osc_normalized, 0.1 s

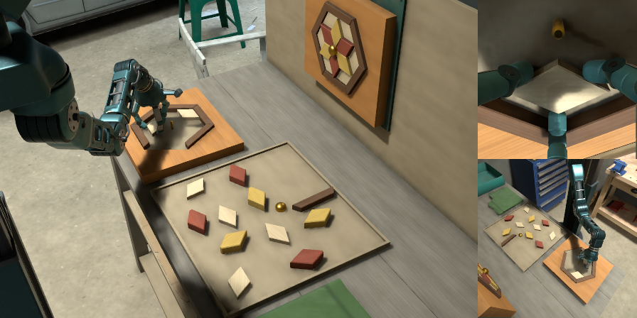R 406 465 43, 0 0 -100, -87 -50 0, 52, tips 0 -33 152, 30 17 152, -31 18 152. Base. Camera 43 -1060 1098, 31 72 -62, 90 -43 -6

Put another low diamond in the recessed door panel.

[0.000, 0.000, 0.000, 0.000, 0.000, 0.000, 0.26, 0.000, -0.011, 0.000, 0.009, 0.002, 0.000, -0.007, 0.010, 0.001, 0.000, 0.000, 0.000]
